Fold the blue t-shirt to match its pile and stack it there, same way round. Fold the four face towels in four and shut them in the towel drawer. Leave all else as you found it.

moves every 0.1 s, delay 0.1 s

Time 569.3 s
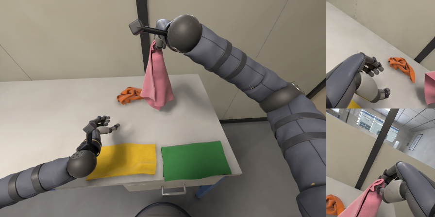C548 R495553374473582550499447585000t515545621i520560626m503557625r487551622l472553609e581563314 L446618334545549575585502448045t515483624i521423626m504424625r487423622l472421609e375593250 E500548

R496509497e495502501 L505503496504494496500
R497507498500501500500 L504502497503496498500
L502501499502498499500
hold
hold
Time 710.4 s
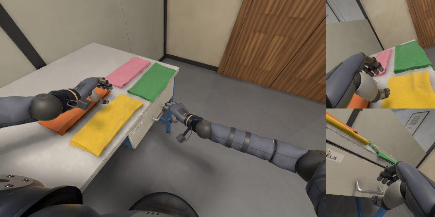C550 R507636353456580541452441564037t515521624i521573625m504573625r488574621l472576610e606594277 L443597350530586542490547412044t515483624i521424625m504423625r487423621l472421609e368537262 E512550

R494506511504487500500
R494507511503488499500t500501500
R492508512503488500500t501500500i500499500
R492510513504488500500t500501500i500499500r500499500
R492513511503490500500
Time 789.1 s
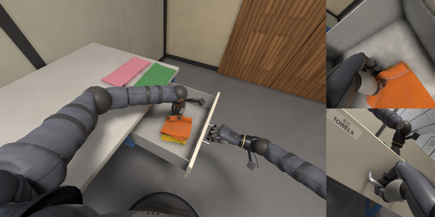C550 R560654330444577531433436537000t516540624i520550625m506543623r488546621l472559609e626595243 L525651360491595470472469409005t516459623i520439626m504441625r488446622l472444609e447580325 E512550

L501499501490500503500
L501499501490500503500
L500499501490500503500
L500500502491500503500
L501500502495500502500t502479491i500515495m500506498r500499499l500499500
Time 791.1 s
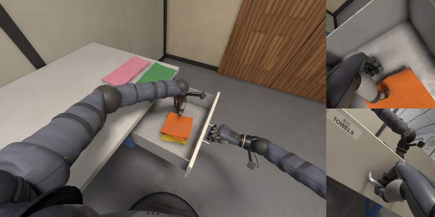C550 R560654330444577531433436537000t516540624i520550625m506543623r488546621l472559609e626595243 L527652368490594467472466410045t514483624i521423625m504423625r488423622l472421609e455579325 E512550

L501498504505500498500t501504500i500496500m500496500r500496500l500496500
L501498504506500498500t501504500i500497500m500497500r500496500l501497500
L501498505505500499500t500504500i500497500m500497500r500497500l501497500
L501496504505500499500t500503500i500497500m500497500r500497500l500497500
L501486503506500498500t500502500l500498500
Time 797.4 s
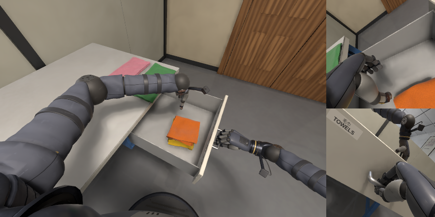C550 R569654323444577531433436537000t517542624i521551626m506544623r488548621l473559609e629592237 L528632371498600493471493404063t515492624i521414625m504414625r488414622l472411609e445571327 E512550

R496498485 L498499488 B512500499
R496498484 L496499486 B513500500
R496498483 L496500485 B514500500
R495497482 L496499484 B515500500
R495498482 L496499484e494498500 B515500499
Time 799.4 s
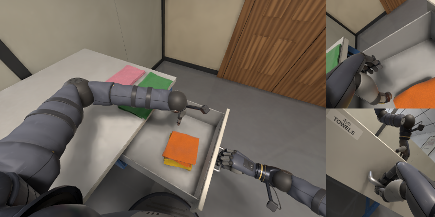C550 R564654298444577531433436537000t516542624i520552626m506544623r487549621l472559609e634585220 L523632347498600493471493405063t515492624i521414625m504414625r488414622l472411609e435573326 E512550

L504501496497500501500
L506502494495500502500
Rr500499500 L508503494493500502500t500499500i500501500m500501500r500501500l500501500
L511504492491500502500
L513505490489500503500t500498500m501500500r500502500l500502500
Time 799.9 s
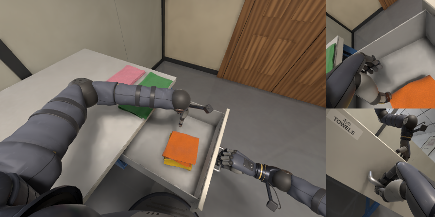C550 R564654298444577531433436537000t516542624i520552626m506544623r487549621l472559609e634585221 L526634344496599486471485405063t515492624i521415625m504414625r488414622l472412609e439573327 E512550

L513506490489500504500t500494500i500503500m500501500
L512507492488500504500t500499500i500501500m500501500r500502500l500502500
L509507493488500504500t500495500i500503500m500502500
L507507494488500503500t500500501i500501500m500503500r500502500l500501500
L505508495488500503500t500496500i500503500m500501500
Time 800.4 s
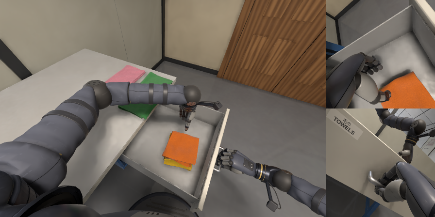C550 R564654298444577531433436537000t516542624i520552626m506544623r487549622l472559609e634585221 L532637339489593464473463411057t515488624i521417625m504416625r488416622l473415609e449575326 E512550

L503508497489500504500t500501500i500500501l500501500
L501509498489500504500m500501500
L500509498488500503500
L499509499488500503500
L499509499489500503500t500499500r500501500
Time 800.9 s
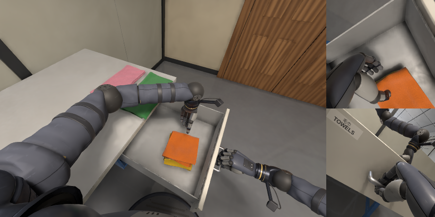C550 R564654298444577531433436537000t516542624i520552626m506544623r487549622l472559609e634585221 L533642337483581444476442422055t515487624i521418626m504418625r488417622l473416609e457579325 E512550

L499509499490500503500t500500501i500501499m500501500
L500508499492500503500t500500501
L500505500494500502500t500501500
L499503500496500501500t500500499
L500501499498500501500
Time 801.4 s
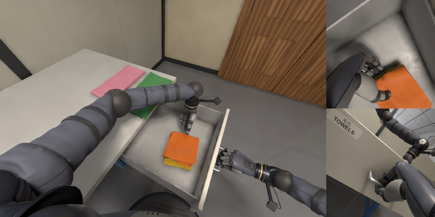C550 R564654298444577531433436537000t516542624i520552626m506544623r487549622l472559609e634585221 L533646336479569431480428434054t515488625i521419625m504419625r488418622l473416609e463581323 E512550

hold
hold
Rt503531484r500499500 L499500500
Le499497501
hold
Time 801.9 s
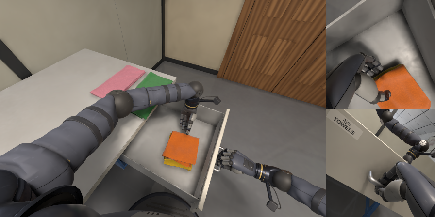C550 R564654298444577531433436537000t516542624i520552626m506544623r487549622l472559609e634585221 L533646336478568430480426435054t515488624i521419625m504419625r488418622l473416609e465582322 E512550

L499501499502500499500t500499500i500501500m500501500r500501500l500501500
L499503498506500498500
R499499499 L498505497508500498500t500497500r500502500l500502500
L498506496509500497500t500492500i500504500m500502500
L497506495509500497500t500498500i500501500m500501500r500502500l500502500
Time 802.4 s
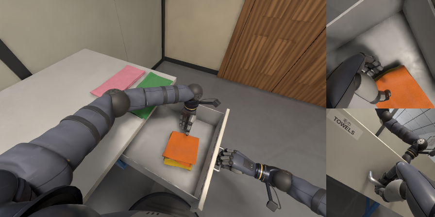C550 R564654298444577531433436537000t516542624i520552626m506544623r487549622l472559609e634585221 L533648335480573435479432430052t515486624i521420625m504420625r488419622l473418609e461582323 E512550

L498506495508500497500t500493499i500504500m500503499
L498506496508500497500t500502500i500501500m500502500r500502500
L498506496509500498500l500501500
L498506495509500498500t500502501i500500501m500501501r500502500l500502500
L498506495508500497500i500501500m500501500e491500501
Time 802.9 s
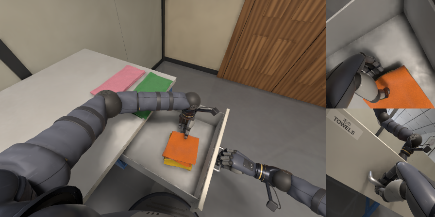C550 R564654298444577531433436537000t516542624i520552626m506544623r487549622l472559609e634585221 L532652334484584448476446420045t515483624i521423625m504423625r488422622l473420609e455583324 E512550

L498505497505500498500t500498500i500501500r500503500l500503500
L499502498499500500500t501490498i500505499m500503499
L499501497495500501500t500498500i500501500m500501500r500504500l500504500
L499500497494500502500t500490499i500505500m500503500
L499500498493500502500t499500501i500502501r500504500
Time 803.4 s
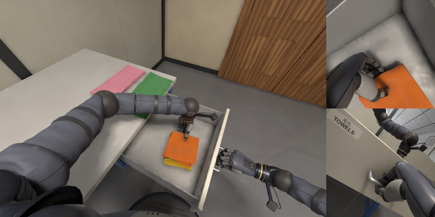C550 R564654298444577531433436537000t516542624i520552626m506544623r487549622l472559609e634585221 L531654332485586452475449418037t516477624i521426625m504425625r488426622l473424609e453583324 E512550

L499500498493500502500t500499500i500504500m500505500l500503500
L499500498494500502500t500500501i500504500m500505500r500504500l500504500
L499500498494500502500m500505500
L499501498494500502500t500497500i500504500m500504500r500504500l500504500
L499500499493500502500t500492498i500504499r500506500l500506500
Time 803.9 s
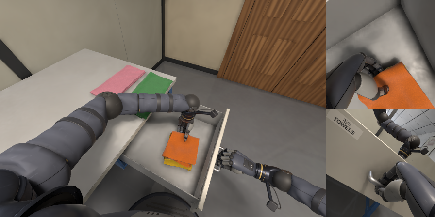C550 R564654298444577531433436537000t516542624i520552626m506544623r487549622l472559609e634585221 L531654331482579441477439424029t515475625i521432625m504431625r488431622l473429609e455584323 E512550

L500500499493500502500t500496500i500503500m500503500r500503500l500503500
Rt502531484 L499500498493500502500t501493498i500503499r500504500l500504500
L499500498493500502500t502483495i500509498m500505499r500503500l500503500
L499499499493500502500t503473489i499515495m500508497r500504500l500504500
L500499499495500502500t502478491
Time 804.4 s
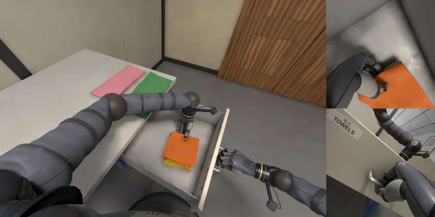C550 R564654298444577531433436537000t516542624i520552626m506544623r487549622l472559609e634585221 L530654330479570431480428433014t516465623i521437624m504435625r488437622l472435609e459585322 E512550

Lt502483493i499511497m500505498r500503500l500503500
L499500499t501486495i500509498m500504499
Lt501489496i500508498l500502500
Lt501491497i500507498r500503499l500502500
L500500500499500500500t500495499i500505499m500503500
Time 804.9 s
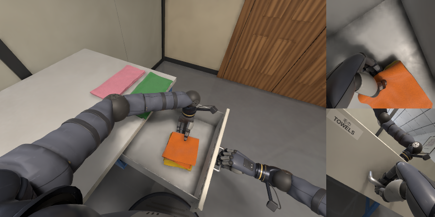C550 R564654298444577531433436537000t516542624i520552626m506544623r487549622l472559609e634585221 L530654329478566428481425437008t516462622i520439625m504438624r488440622l472439609e461585322 E512550

Lt500498500i500504499m500502500
L500499499497500501500l500501500
L499499499494500502500t500495499r500502500
L499499499492500502500i500505499
L500499499491500502500t500492498i500506499m500503499
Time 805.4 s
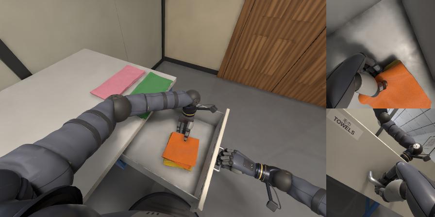C550 R564654298444577531433436537000t516542624i520552626m506544623r487549622l472559609e634585221 L530653329477562425482421441010t516464623i521439625m504438625r488443622l472441609e463586321 E512550

L500499499492500503500t501488496i500508498m500504499l500501500
L500500499493500503500
L499500499495500501500t500489496r500502500l500501500
Lt500491497i500506498l500501500
Lt500492498i500505499
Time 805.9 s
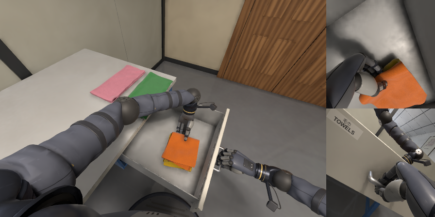C550 R564654298444577531433436537000t516543624i520552626m506544623r487549622l472559609e634585221 L530653328475550417485413452009t516464624i521441625m504440625r488444622l472442609e470586319 E512550

Lt500490497i500506498
Lt501482493i499510496m501505498
L500499500t502475490i499514495m501507498l500501500
Lt503471487i499516494m500508497
Lt503471486m500508497
Lt503470485i499517493m500509496r500502499l500501500
L499499500
L499498500i500518493
Lr500502500
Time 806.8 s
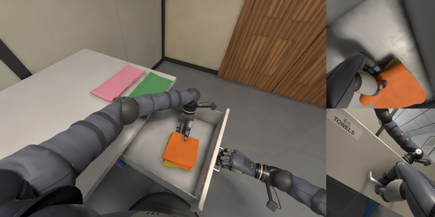C550 R564654298444577531433436537000t516543624i520552626m506544623r487549622l472559609e634585221 L530653328475550417485413452006t515462624i519441625m503442625r487445622l472445609e470586319 E512550

Ll500501500
hold
Lr500502499
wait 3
Rt501531484i499480491 L500498499501500500500
L500496498503500499500
L499494498505501499500
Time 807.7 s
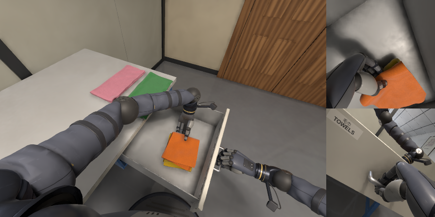C550 R564654298444577531433436537000t516543624i521552626m506544623r487549622l472559609e634585221 L530652328475551418485414451006t516462624i521441625m504441625r487446622l472446609e469586319 E512550

Rt501531483i498482492r500499500 L498492497506500498500e485493507
L498490496507500497500
L498489496508500497500
Ri500479491 L499488496509500497500
L498488495509500497500
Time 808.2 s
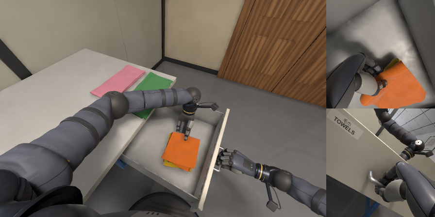C550 R564654298444577531433436537000t516543623i519552626m506544623r487549623l472559609e634585221 L529648327477563426481422440005t516462623i521441625m504441625r487446622l472446609e461583323 E512550

L498488494509500497500m501509496
L498488494509500498500t503471486
L498488494509500498500
L498488494509500497500
L498489494508500497500
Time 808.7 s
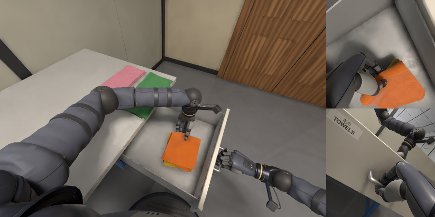C550 R564654298444577531433436537000t516543623i520553626m506543623r487549623l472559609e634585221 L529642324481576438478435427005t516461623i521441626m504441625r487446622l472446609e453580325 E512550

L498491495507500498500
L499494497505500499500
L499496498503500499500
hold
hold
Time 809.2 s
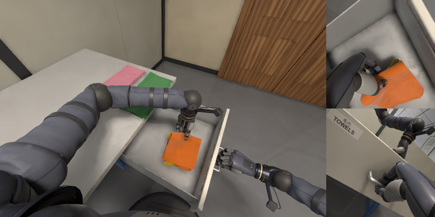C550 R564654298444577531433436537000t516543623i520553626m506543623r487549623l472559609e634585221 L528639323484583446475444421005t517460623i521440626m504441625r487446622l472446609e449578326 E512550

L500499500
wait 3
L499499500501500500500
hold
hold
L500500500
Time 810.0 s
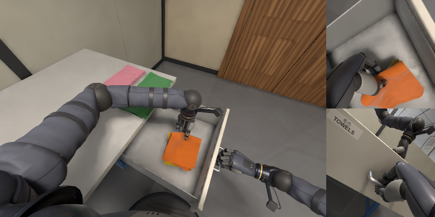C550 R564654298444577531433436537000t516543623i520553626m506543623r487549623l472559609e634585221 L528638323484583447475444421005t517460623i521440626m504441625r487446622l472446609e449577326 E512550

hold
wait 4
L499498498501500499500
L499495497503500499500
L498493496504500499500
L498491495505500498500
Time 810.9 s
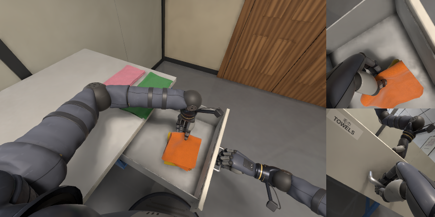C550 R564654298444577531433436537000t516543623i520553626m506543623r487549623l472559609e634585221 L528637323484585449475447419005t517460623i521440626m504441625r487446622l472446609e448577326 E512550

Rt501530484 L498489494507500498500
L498487492508500498500
L497486492509500498500e495490503
L497487492508500497500e496491502
L497487492507500497500i498520492e496491502
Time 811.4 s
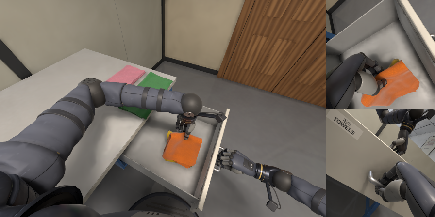C550 R564654298444577531433436537000t516543623i520553626m506543623r487549623l472559609e634585221 L527631319488592462473460412004t517460623i521440626m504441626r487446622l472446609e445574327 E512550

L497487491507500498500e497492502
L497487491507500498500m501510496
L497487492507500498500
L497487492507500498500
L497488491506500499500r500502500
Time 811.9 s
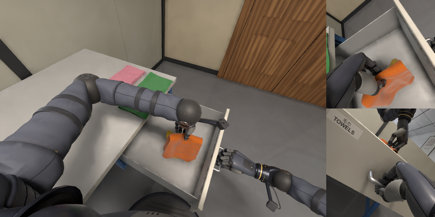C550 R564654298444577531433436537000t516543623i520553626m506543623r487549623l472559609e634585221 L526625316493596475471474408004t515459623i518439626m504441626r487446622l472446609e444570328 E512550

L498490492505500499500m500511495
L498491493504500499500
L498493495503500499500
L499495496502500499500r501502499
hold
